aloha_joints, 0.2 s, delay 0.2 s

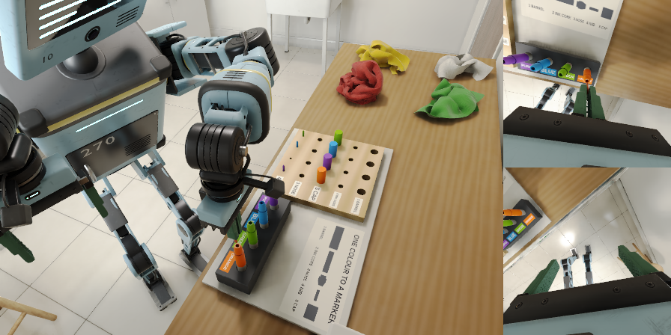R joints 150 42 -89 104 -65 103 -115, 461 -196 290, 0 0 -100, 0 -100 0, 110. L joints 139 9 -100 66 108 -91 80, 590 34 189, 0 0 -100, 40 -91 0, 4. Torso joints 337. Base. Camera 910 -143 702, -58 42 -70, 66 75 -9
[2.430, 0.150, -1.740, 1.155, 1.893, -1.586, 1.398, 0.04, 2.616, 0.736, -1.557, 1.817, -1.128, 1.805, -2.006, 1.00, 0.337, 0.000, 0.000, 0.000]

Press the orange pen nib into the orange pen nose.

[2.399, 0.157, -1.748, 1.177, 1.869, -1.557, 1.410, 0.00, 2.616, 0.736, -1.557, 1.816, -1.128, 1.805, -2.006, 1.00, 0.337, 0.000, 0.000, 0.000]
